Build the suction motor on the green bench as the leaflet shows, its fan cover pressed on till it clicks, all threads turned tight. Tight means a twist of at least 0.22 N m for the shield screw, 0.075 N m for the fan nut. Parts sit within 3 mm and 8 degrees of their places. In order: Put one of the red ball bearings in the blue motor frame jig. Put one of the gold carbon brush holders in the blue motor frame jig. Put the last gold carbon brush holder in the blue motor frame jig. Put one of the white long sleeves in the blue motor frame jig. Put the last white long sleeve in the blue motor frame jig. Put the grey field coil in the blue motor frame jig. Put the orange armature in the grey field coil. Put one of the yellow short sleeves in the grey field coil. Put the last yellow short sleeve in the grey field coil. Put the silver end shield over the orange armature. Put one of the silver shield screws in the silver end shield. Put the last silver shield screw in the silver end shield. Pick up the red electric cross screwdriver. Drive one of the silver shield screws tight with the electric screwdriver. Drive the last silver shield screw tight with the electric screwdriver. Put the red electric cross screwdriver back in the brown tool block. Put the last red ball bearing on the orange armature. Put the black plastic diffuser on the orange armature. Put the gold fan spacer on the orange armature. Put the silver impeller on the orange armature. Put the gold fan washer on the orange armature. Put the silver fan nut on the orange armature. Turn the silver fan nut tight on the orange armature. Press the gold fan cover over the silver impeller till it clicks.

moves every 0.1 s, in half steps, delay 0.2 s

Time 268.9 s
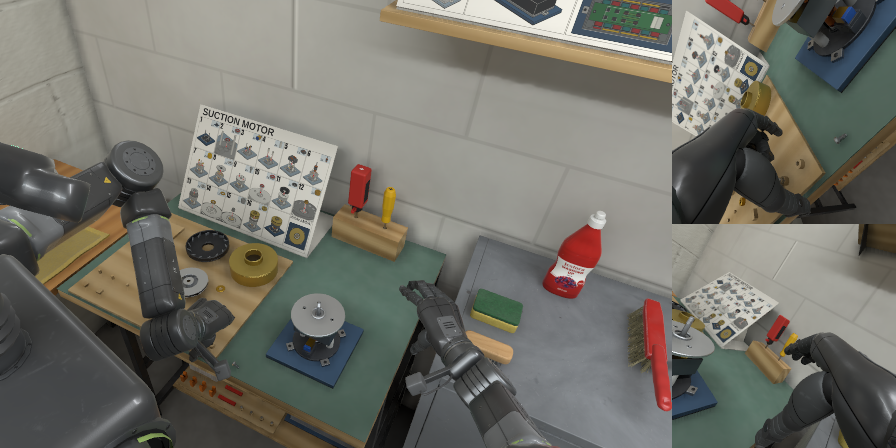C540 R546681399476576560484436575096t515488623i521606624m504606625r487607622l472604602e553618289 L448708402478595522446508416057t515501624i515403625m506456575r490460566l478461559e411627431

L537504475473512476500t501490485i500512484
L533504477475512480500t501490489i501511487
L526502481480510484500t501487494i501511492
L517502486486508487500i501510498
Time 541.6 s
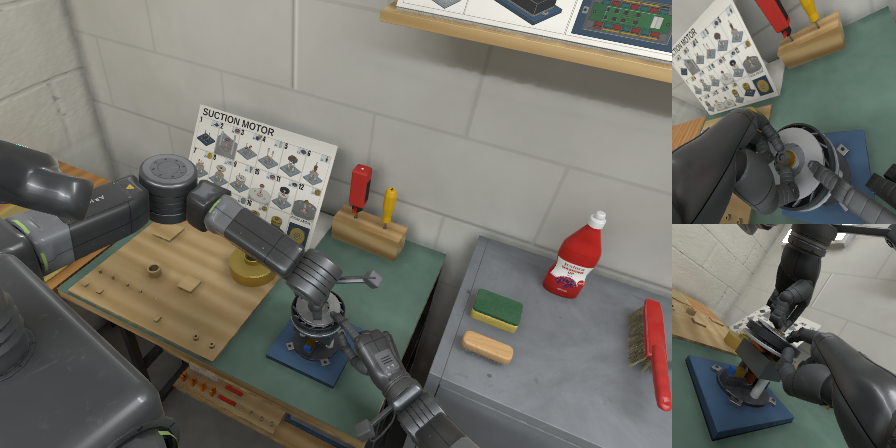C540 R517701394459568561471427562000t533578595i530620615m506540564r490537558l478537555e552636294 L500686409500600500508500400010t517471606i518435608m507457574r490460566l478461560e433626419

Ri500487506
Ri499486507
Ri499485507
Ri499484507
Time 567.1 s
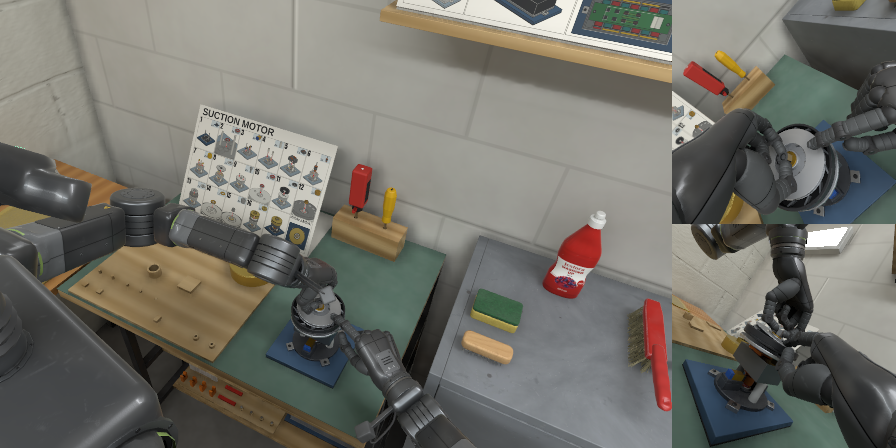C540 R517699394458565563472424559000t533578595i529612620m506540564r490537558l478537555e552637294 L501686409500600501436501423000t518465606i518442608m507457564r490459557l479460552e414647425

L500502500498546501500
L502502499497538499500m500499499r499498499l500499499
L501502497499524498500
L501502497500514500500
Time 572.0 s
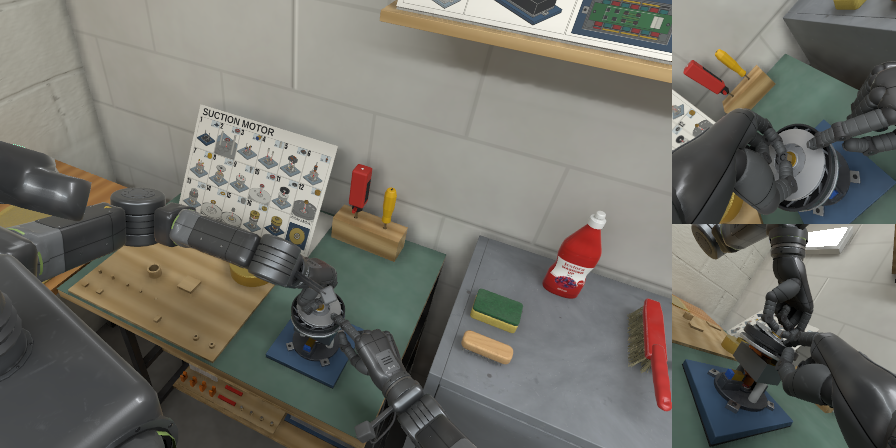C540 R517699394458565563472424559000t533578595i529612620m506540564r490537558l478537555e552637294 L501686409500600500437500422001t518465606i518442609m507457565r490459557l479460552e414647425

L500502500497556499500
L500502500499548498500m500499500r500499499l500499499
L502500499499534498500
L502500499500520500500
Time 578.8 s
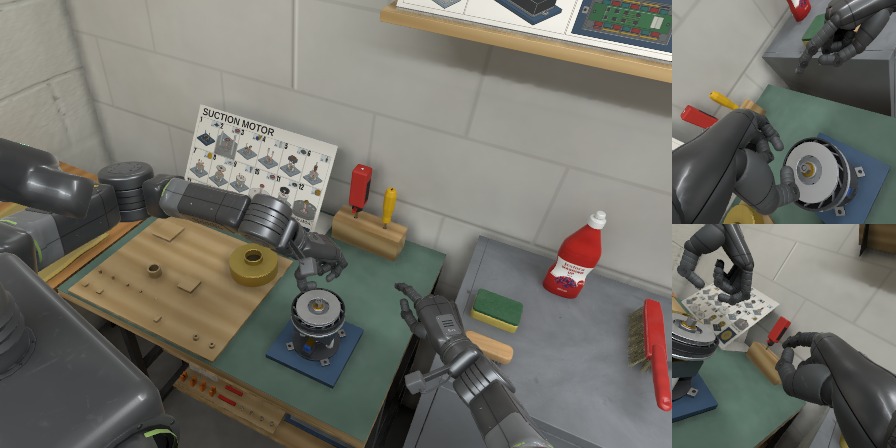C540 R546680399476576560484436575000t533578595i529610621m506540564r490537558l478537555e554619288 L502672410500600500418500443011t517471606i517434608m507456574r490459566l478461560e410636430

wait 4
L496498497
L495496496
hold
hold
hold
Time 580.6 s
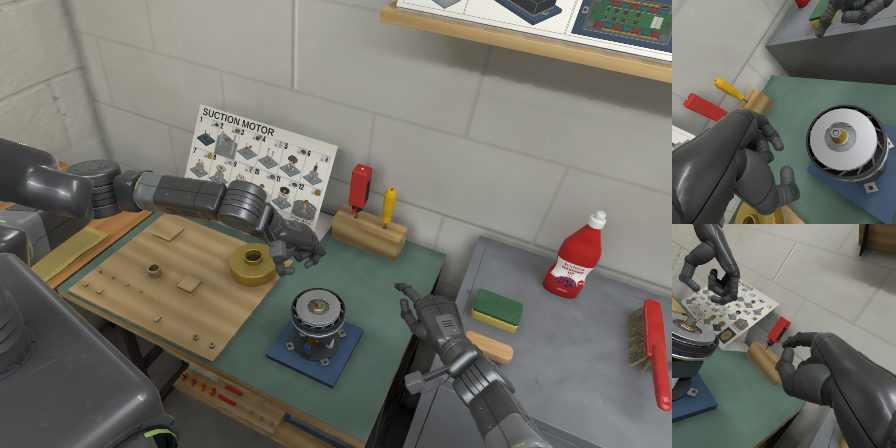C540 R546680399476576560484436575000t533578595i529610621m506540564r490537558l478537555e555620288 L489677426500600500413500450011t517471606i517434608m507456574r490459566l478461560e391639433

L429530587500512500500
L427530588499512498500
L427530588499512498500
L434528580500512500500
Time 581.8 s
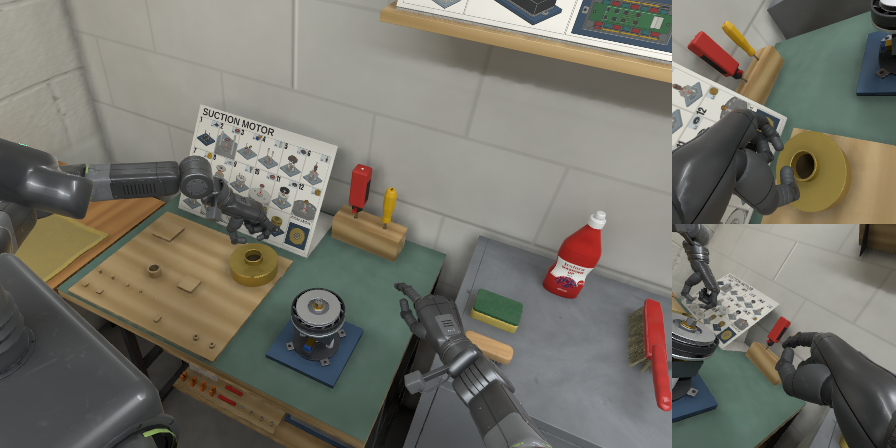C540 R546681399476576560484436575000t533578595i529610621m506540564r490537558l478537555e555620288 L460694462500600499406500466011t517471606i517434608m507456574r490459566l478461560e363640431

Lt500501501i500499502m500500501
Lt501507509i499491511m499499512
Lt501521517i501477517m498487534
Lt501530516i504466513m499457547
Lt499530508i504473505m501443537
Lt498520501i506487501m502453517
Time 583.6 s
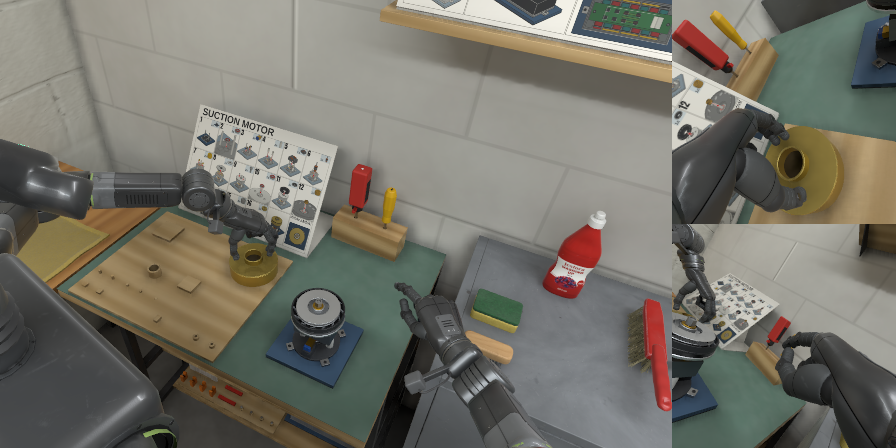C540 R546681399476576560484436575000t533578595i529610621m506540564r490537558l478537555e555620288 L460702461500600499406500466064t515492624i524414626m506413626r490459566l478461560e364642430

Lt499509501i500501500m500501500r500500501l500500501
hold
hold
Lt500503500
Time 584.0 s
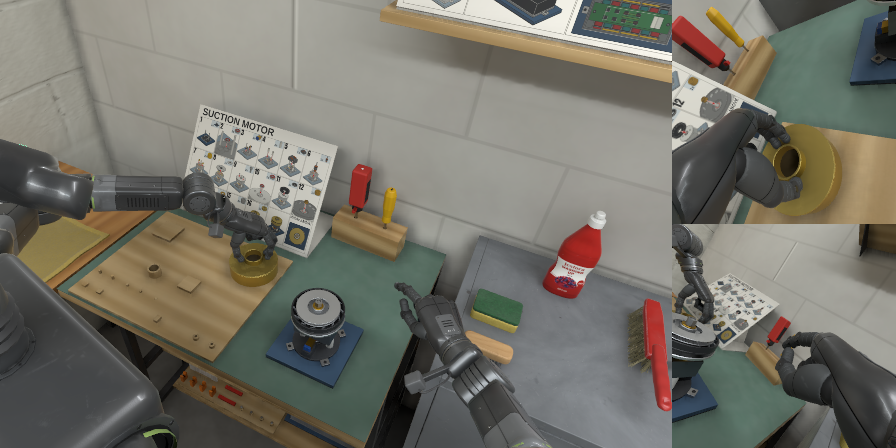C540 R546681399476576560484436575000t533578595i529610621m506540564r490537558l478537555e555620288 L460704461500600500406500466048t515482624i524420625m506419625r490459565l479461559e364643430

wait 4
L501498497
hold
hold
hold
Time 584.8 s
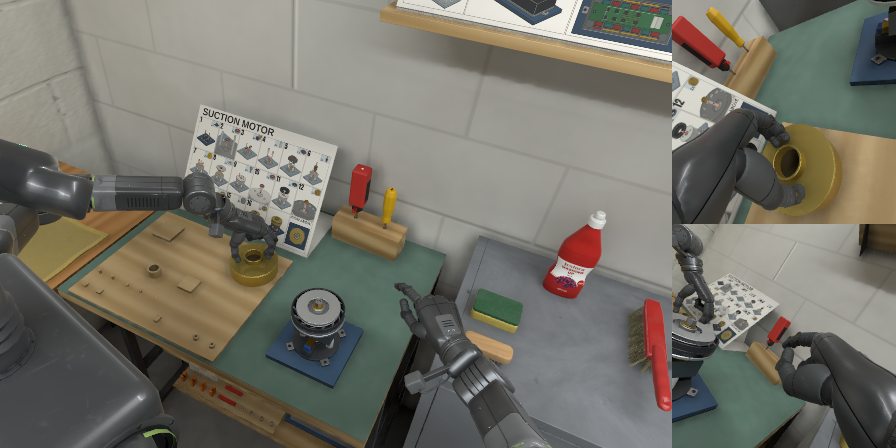C540 R546681399476576560484436575000t533578595i529610621m506540564r490537558l478537555e555620288 L460704461500600500406500466058t515490625i524417626m506417625r490459566l478461560e364643430

Lt500495500i500505500m500505500
hold
Lm500505500
Lt500496500i500505500m500505500
Lt500496500i500505500m500505500
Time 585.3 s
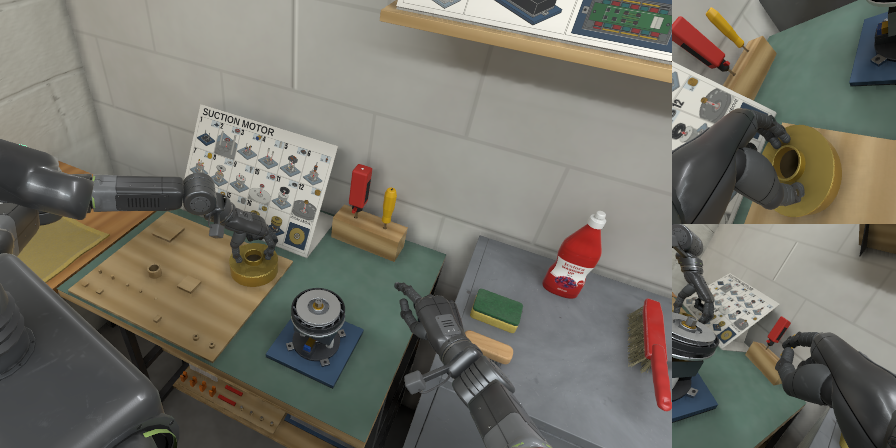C540 R546681399476576560484436575000t533578595i529610621m506540564r490537558l478537555e555620288 L461704461500600500406500466052t515487625i524420626m506420625r490459566l478461560e364643430

Lt500496500i500505500m500505500
Lt500496500i500506500m501500500
Lt500500499i500506500m500499500
Lt501491498i500504499m500504499r500500499l501500499
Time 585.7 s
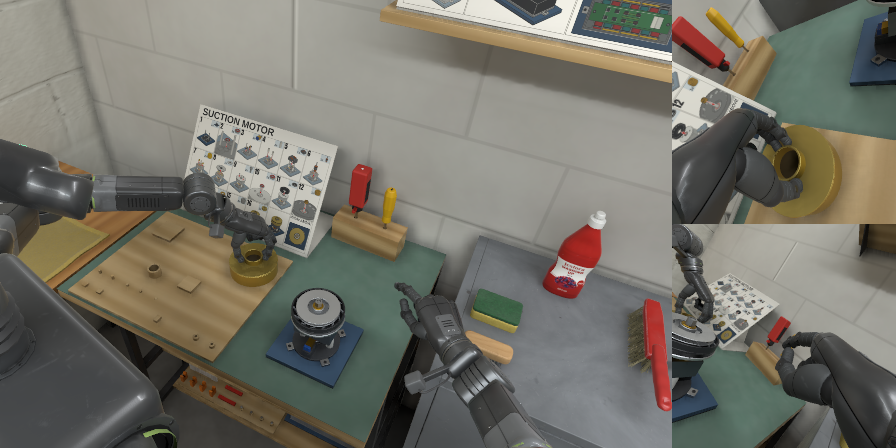C540 R546681399476576560484436575000t533578595i529610621m506540564r490537558l478537555e555620288 L461704461500600500406500466042t515483625i524426626m506425625r490459566l478461560e364643430

Lt501480496i499509498m499510498r500500497l501500497
Lt502471493i498512497m500513496
Lt502474494r500500497
Lt502481496i499509498m500509498r500500497l500500498
Ll501500498
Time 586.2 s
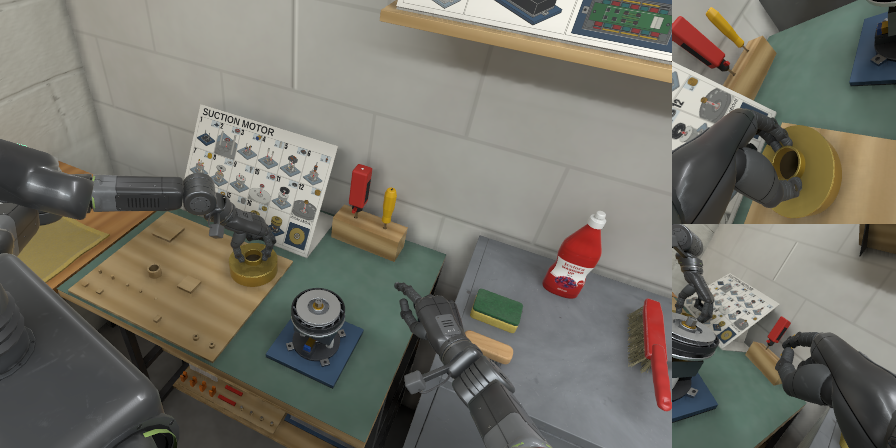C540 R546681399476576560484436575000t533578595i529610621m506540564r490537558l478537555e555620288 L461704461500600500406500466039t515481624i524428626m506426625r490459564l479461557e364643430

Lr500500497l501499498
Lm500509497r500500497l500499498
hold
L499496498r500499497l500500498
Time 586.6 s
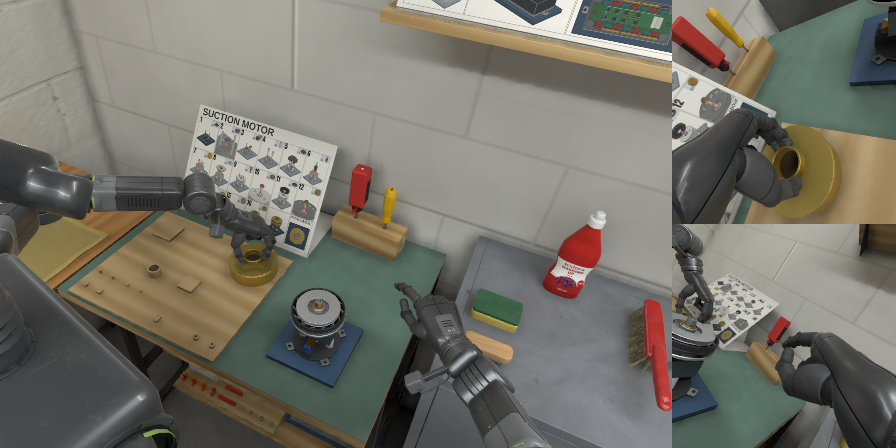C540 R546681399476576560484436575000t533578595i529610621m506540564r490537558l478537555e555620288 L461704461500600500406500466039t515481624i524428625m506426625r490460560l479460555e364643430

L499484498
L499468498l500499498
L505440493
L513418482t501481496r499499499
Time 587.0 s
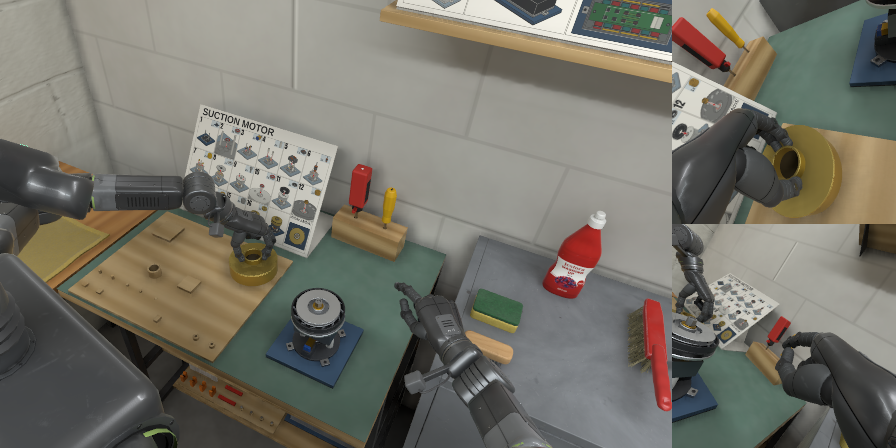C540 R546681399476576560484436575000t533578595i529610621m506540564r490537558l478537555e555620288 L461702461500600500406500466039t515481624i524428625m506426625r491459557l479460553e364643430

L527406462t501478495i498511498m500510497l500499499
L542408443t502475494i498512497m500512497r499499499
L555418426t502473493i498513497m500513496r500499499e540474514
L560428419e553478514
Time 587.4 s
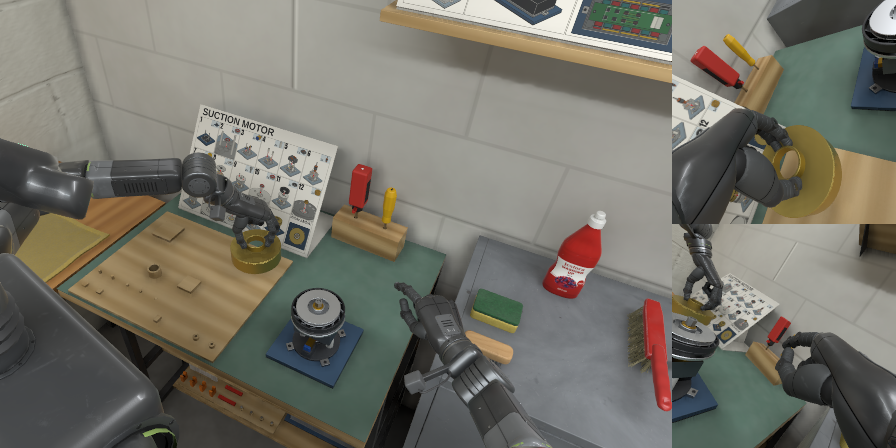C540 R546680399476576560483436575000t533578595i529610621m506540564r490537558l478537555e555620288 L464687456500600500406500466038t515480624i524428626m506426625r490458556l478458551e364638432

L563438415e561482512
L565444411500502500500e569484510
L567452410
L568460408
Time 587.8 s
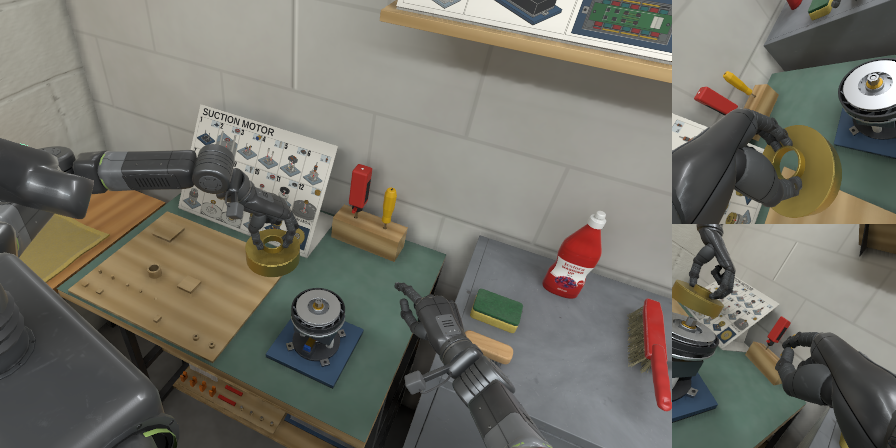C540 R546681399476576560484436575000t533578595i529610621m506540564r490537558l478537555e555620288 L477673440500600500406500466038t515480624i524428625m506426625r490457556l478458551e374634434

L570468407
L571474406
L565484411e593488487
L556492423
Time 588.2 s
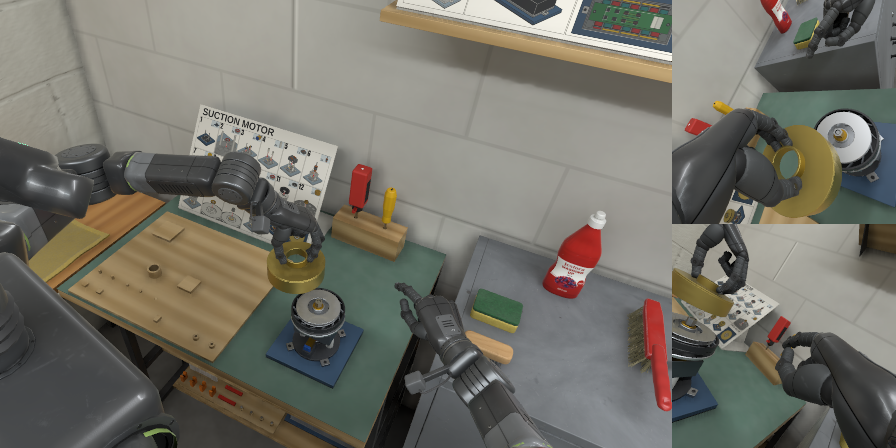C540 R546681399476576560484436575000t533578595i529610621m506540564r490537558l478537555e555620288 L491666422500600500406500467038t515480624i524428625m506426625r490457556l478458551e390632435

L536506448
L513520479
L498520496
hold
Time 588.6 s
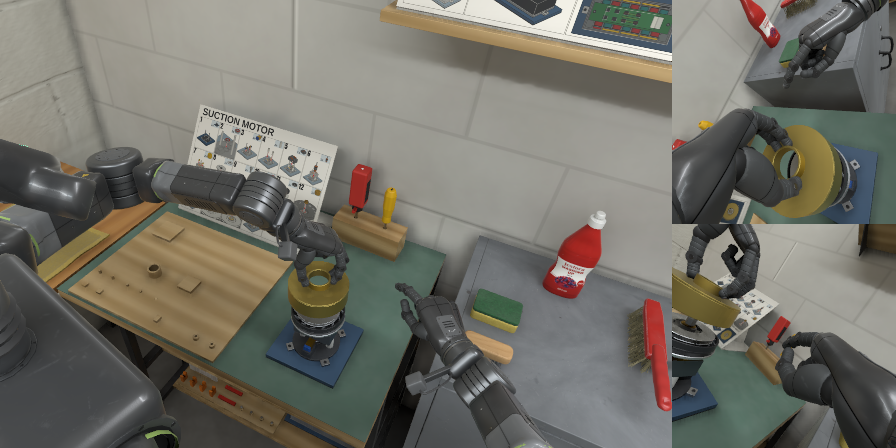C540 R546681399476576560484436575000t533578595i529610621m506540564r490537558l478537555e555620288 L501666408500600500406500467038t515480624i524428625m506426625r490457556l478458551e406631432

hold
hold
hold
L500500500503500501500
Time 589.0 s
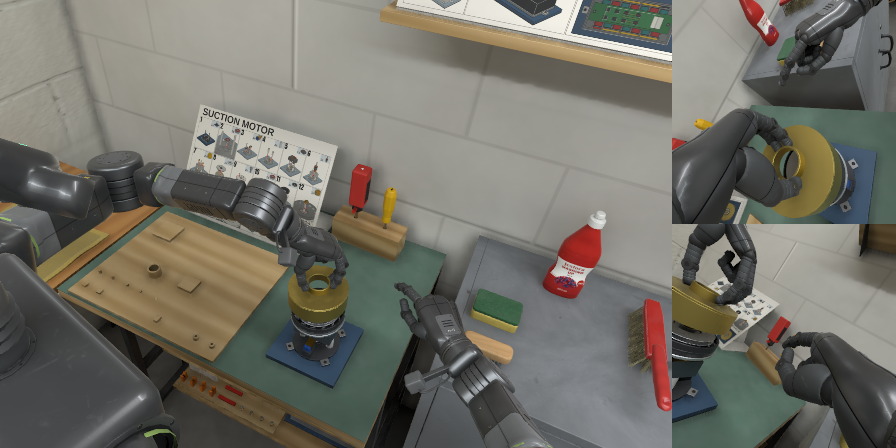C540 R546681399476576560483436575000t533578595i529610621m506540564r490537558l478537555e555620288 L501668408500600500406500467038t515480624i524428625m506426625r490457556l478458551e406632432

L502506499
L501514497503500501500
L499520498
L497520499
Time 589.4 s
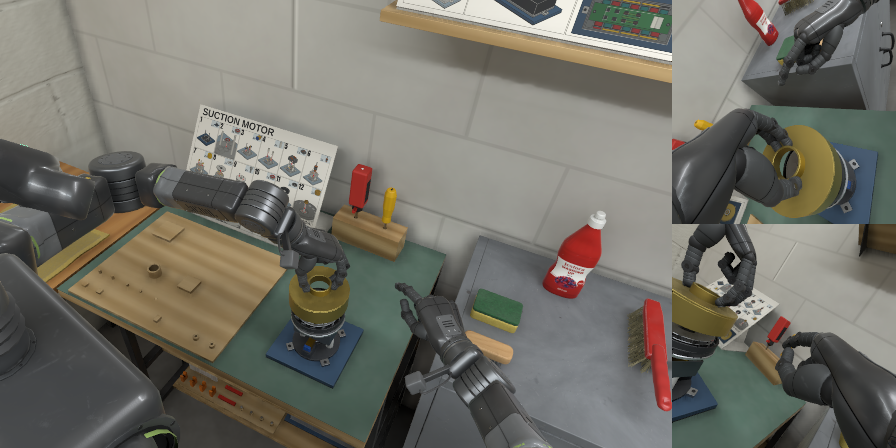C540 R546681399476576560484436575000t533578595i529610621m506540564r490537558l478537555e555620288 L502670408499600501406500467038t515480624i524428625m506426625r490457556l478458551e407632432

L497516499
L497508499
hold
hold
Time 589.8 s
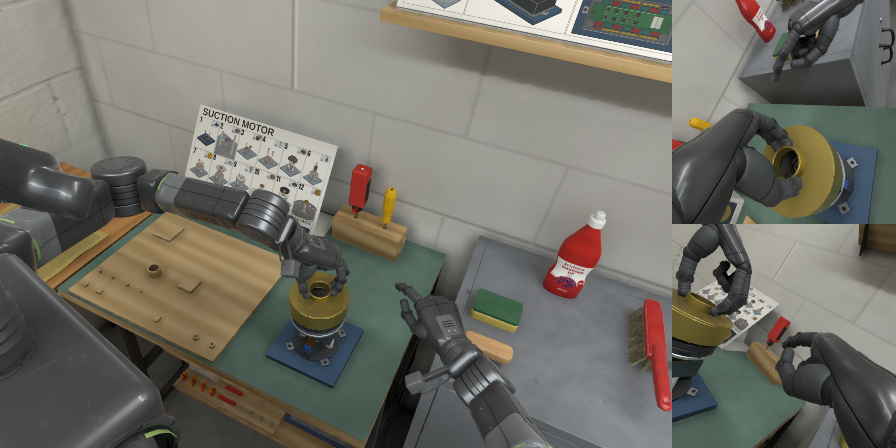C540 R546681399476576560484436575000t533578595i529610621m506540564r490537558l478537555e555620288 L502674408499600501406500467038t515480624i524428625m506426625r490457556l478458551e407635431

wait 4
L496498500
hold
hold
hold
L497504499
L497512499503500501500
L497520499
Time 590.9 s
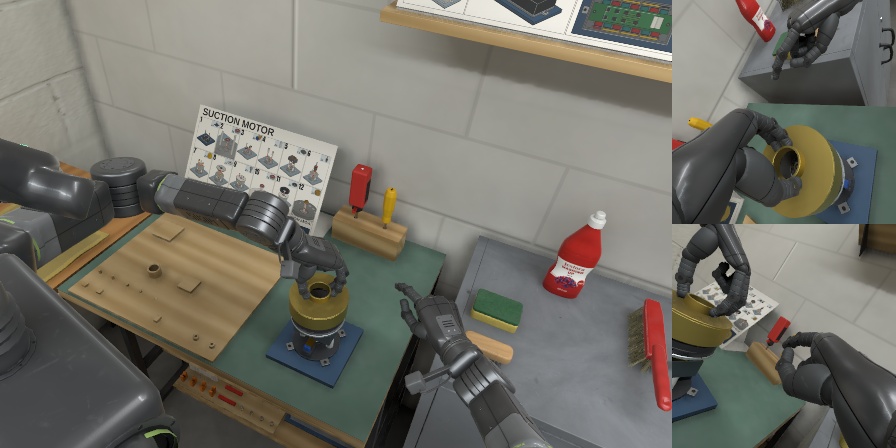C540 R546681399476576560484436575000t533578595i529610621m506540564r490537558l478537555e555620288 L502674408499600501406500467038t515480624i524428625m506426625r490457556l478458551e406635431

L497522499
L497520499
L497516499
L496508500
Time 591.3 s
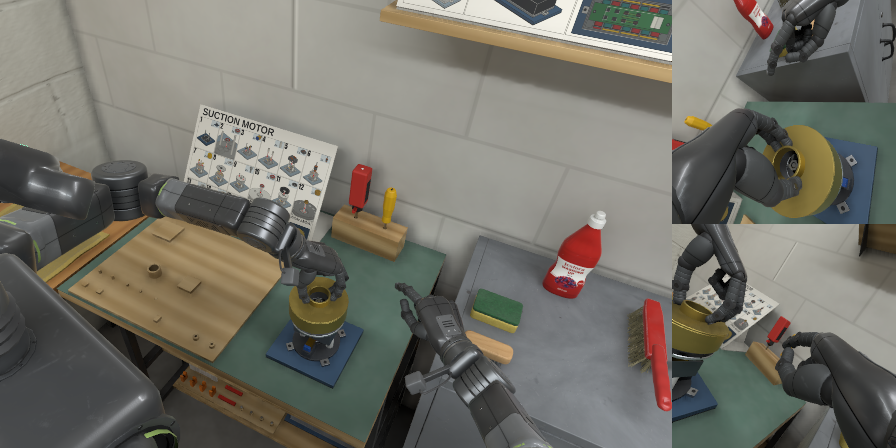C540 R546681399476576560484436575000t533578595i529610621m506540564r490537558l478537555e555620288 L502678408499600503406500467038t515480624i524428625m506426625r490457556l478458551e407637431

L496502500
hold
L497498499
hold
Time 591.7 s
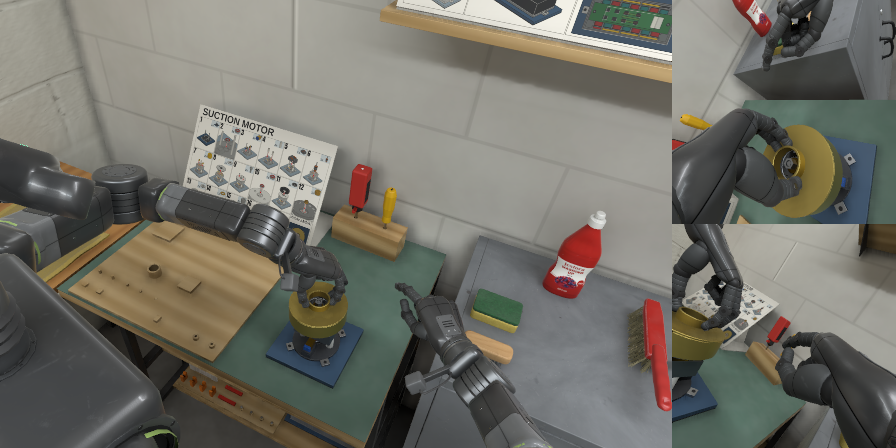C540 R546681399476576560484436575000t533578595i529610621m506540564r490537558l478537555e555620288 L502680408499600502406500467038t515480624i524428625m506426625r490457556l478458551e406639431

hold
L497502499
L497506499
L496512500
L496516500
L496520500
L496524500
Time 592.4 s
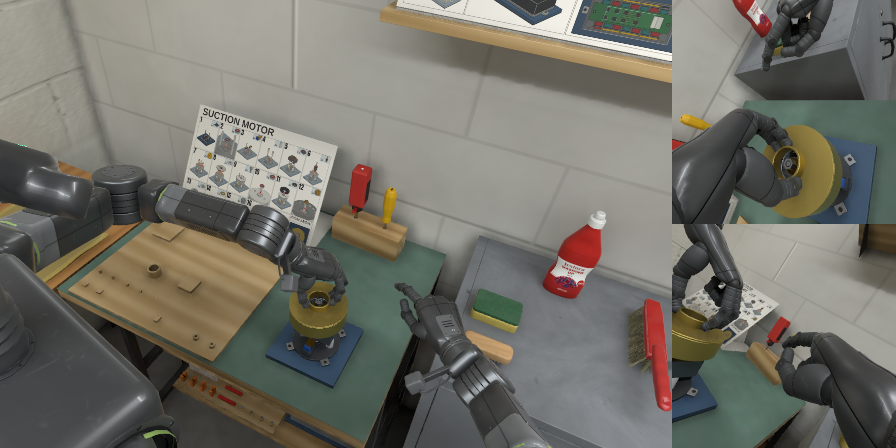C540 R546680399476576560483435575000t533578595i529610621m506540564r490537558l478537555e555620288 L502681408500600503406501467038t515480624i524428625m506427625r490457556l478458551e406639430

L496524500
hold
hold
L496516500
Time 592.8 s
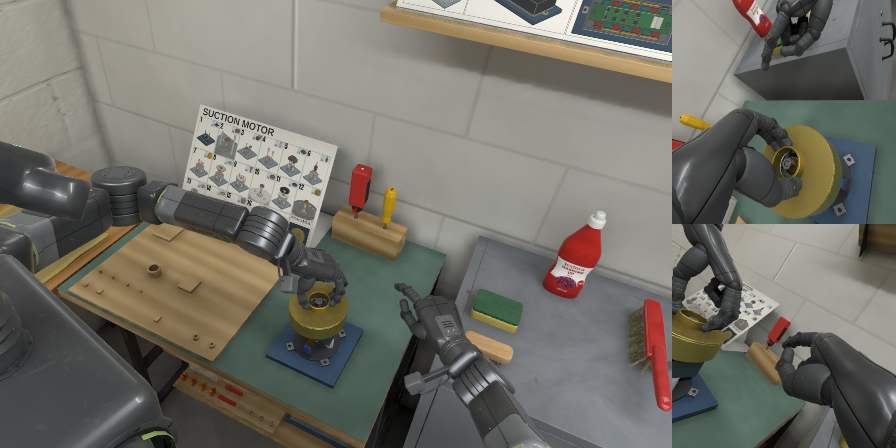C540 R546680399476576560483435575000t533578595i529610621m506540564r490537558l478537555e555620288 L502681408500600503406501467038t515480624i524429625m506427625r490457556l478458551e406639430

L496510500
L496504500
L496498500
L496494500
L496490500
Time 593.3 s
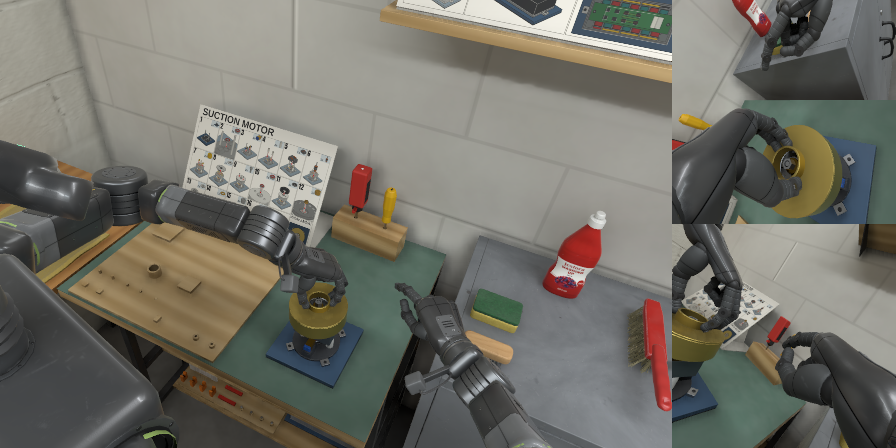C540 R546681399476576560484436575000t533578595i529610621m506540564r490537558l478537555e555620288 L502681408499600502406500467038t515480624i524428625m506427625r490457556l478458551e406639430

hold
hold
hold
hold
hold
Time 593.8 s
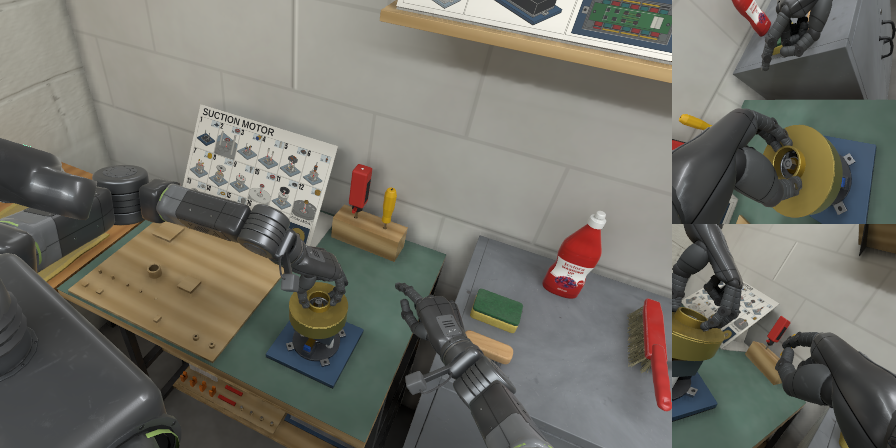C540 R546681399476576560484436575000t533578595i529610621m506540564r490537558l478537555e555620288 L502681408499600502406500467038t515480624i524428626m506426625r490457556l478458551e406639430

Lt501486497i499507498m500507498
Lt500501500i500501500m500501500
Li500499500m500499500
Lt500502500i500499500m500499500
Lt500501500i500498500m500498500
Lt500502500i500498500m500498500
Lt500506500i499492500m500493500r500501504l500502503
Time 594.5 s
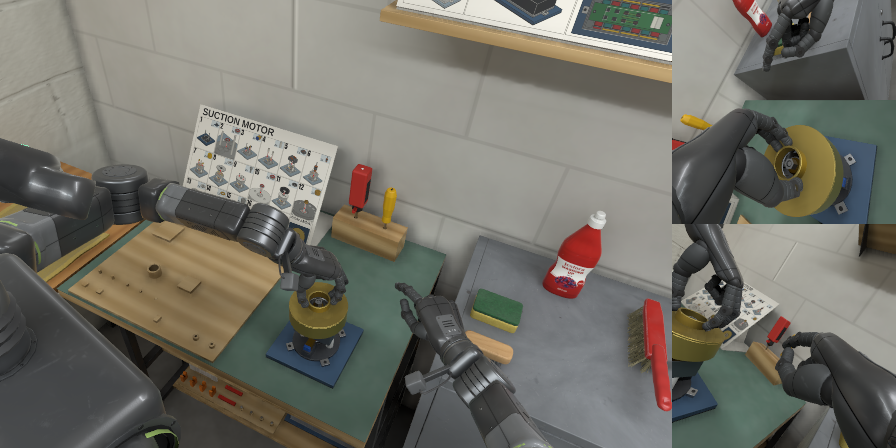C540 R546680399476576560484436575000t533578595i529610621m506540564r490537558l478537555e555620288 L502680408499600503406500467042t516482625i524426626m506424626r490457556l478458551e406639431

Li499494500m500495500l500501503
Lr500502507l501502506
Lt500501500r500501504l500501503
Ll500500503
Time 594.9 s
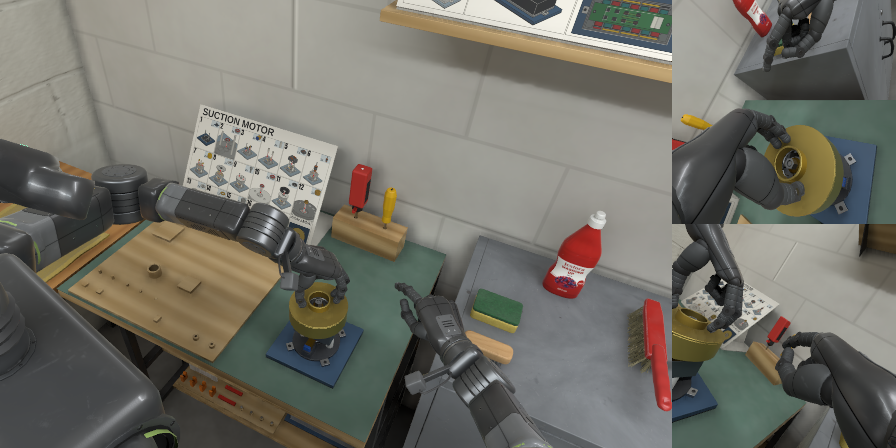C540 R546681399476576560484436575000t533578595i529610621m506540564r490537558l478537555e555620288 L502680408499600503406500467054t515487625i524419626m506418626r490458559l478459554e406639431

Lr500500502l500500502
Lr500500502
Lr500500502
Lr500500502l501500501
L497496499
L497488499
L497474499l500501501e502482504
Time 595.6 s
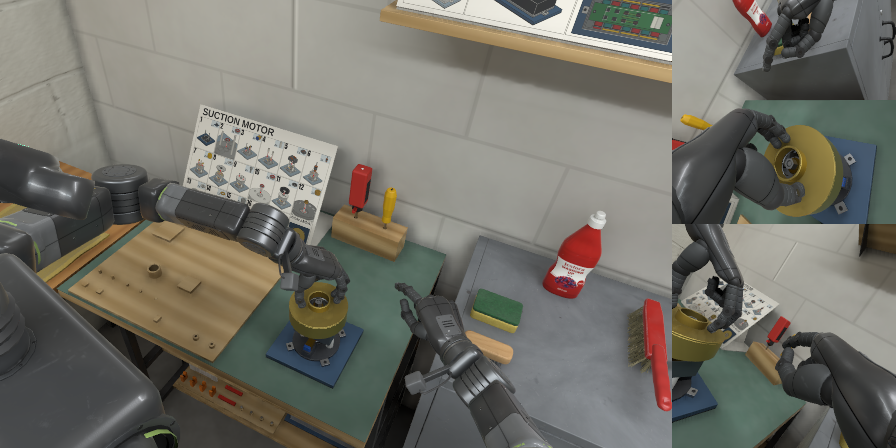C540 R546681399476576560484436575000t533578595i529610621m506540564r490537558l478537555e555620288 L502680408499600503406500467055t515488624i524419626m506418626r490459565l478460558e406639431

L495454498e501470506
L486438496
L469432485
L454434475
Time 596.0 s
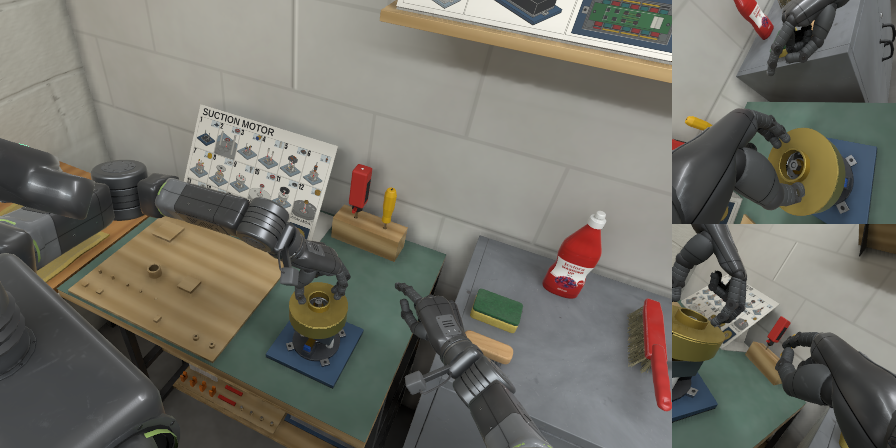C540 R546681399476576560484436575000t533578595i529610621m506540564r490537558l478537555e555620288 L502675408499600503406500467055t515488624i524419626m506418626r490459566l479461559e406635431

L445440471
L441444468
L442448470
L448452472498500501500
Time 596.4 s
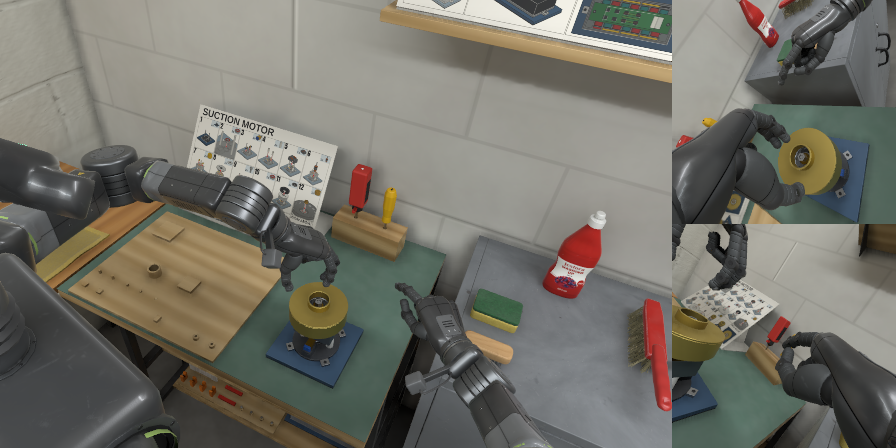C540 R546681399476576560484436575000t533578595i529610621m506540564r490537558l478537555e555620288 L494663404499600503406500467055t515488625i524419626m506418626r490459566l479461560e403630433

L459464479
L474476487
L487488493
hold
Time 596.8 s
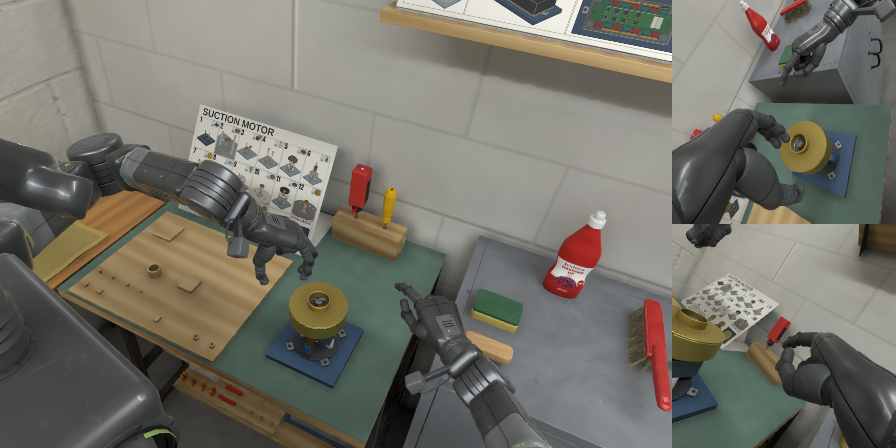C540 R546681399476576560484436575000t533578595i529610621m506540564r490537558l478537555e555620288 L484654399499600502406500467055t515488625i524419626m506418626r490459566l479461560e399625434

hold
hold
L496498500
hold
hold
